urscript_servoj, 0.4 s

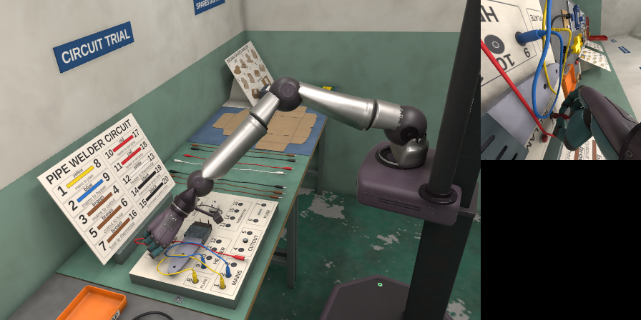R joints -23 73 35 61 5 6 -102, 610 522 837, 62 17 -77, -25 97 0, 0, tips 17 35 107, 19 56 109, 7 45 63, -10 43 56, -22 42 51. Torso joints 683. Base. Camera -59 1083 1591, 46 -73 -50, -86 -50 -7
servoj([-0.3940, 1.2789, 0.6032, 1.0638, 0.0812, 0.1046, -1.7875])
rq_move(255)
set_thumb([0.017, 0.035, 0.107])
set_index([0.019, 0.056, 0.109])
set_middle([0.007, 0.045, 0.063])
set_ring([-0.010, 0.043, 0.056])
set_little([-0.022, 0.042, 0.051])
set_torso([0.683])
set_base([0.000, 0.000, 0.0000])

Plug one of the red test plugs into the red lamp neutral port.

servoj([-0.3950, 1.2751, 0.5994, 1.0606, 0.0861, 0.1207, -1.7790])
rq_move(234)
set_thumb([0.017, 0.028, 0.108])
set_index([0.018, 0.065, 0.108])
set_middle([0.006, 0.045, 0.071])
set_ring([-0.010, 0.041, 0.062])
set_little([-0.022, 0.040, 0.055])
set_base([0.000, 0.000, -0.0001])
